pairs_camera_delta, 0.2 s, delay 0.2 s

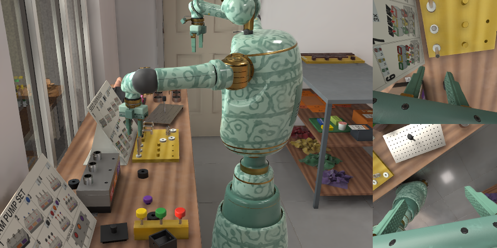R 58 -402 2177, 0 93 38, 33 -36 88, 110. L -216 35 1737, 1 93 37, 94 12 -31, 39. Base. Camera 807, 0 -93 -37

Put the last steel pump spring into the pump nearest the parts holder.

R: rotation rx=+0.0 ry=+0.0 rz=+0.0 | L: position x=+42 y=-25 z=+88 rotation rx=+0.3 ry=+0.1 rz=+0.0 | base forward=+0 left=+0 turn_left=+0.0
